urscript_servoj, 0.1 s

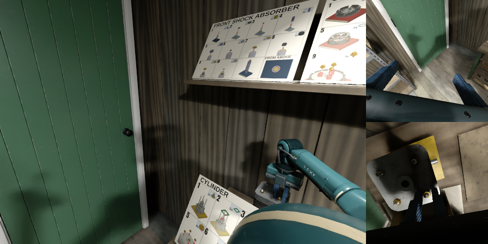R joints -52 57 72 80 -112 100 57, 138 -710 232, 0 0 -100, -99 15 0, 20. L joints 29 61 13 131 -92 83 -21, 418 265 499, 68 -51 -53, -73 -55 -41, 110. Torso joints 480. Base. Head -50 17. Camera 89 -71 694, 62 -73 -29, -76 -64 0
servoj([-0.9160, 0.9866, 1.2539, 1.3988, -1.9597, 1.7506, 0.9893]) # right
rq_move(209) # right
servoj([0.5050, 1.0634, 0.2321, 2.2850, -1.6037, 1.4424, -0.3628]) # left
rq_move(0) # left
set_torso([0.480])
set_base([0.000, 0.000, 0.0000])
set_head([-0.8710, 0.2953])

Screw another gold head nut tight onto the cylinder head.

servoj([-0.9330, 0.9872, 1.2579, 1.4030, -1.9501, 1.7407, 0.5376]) # right
servoj([0.5078, 1.0643, 0.2298, 2.2842, -1.6033, 1.4424, -0.3621]) # left
set_base([0.000, 0.000, -0.0001])
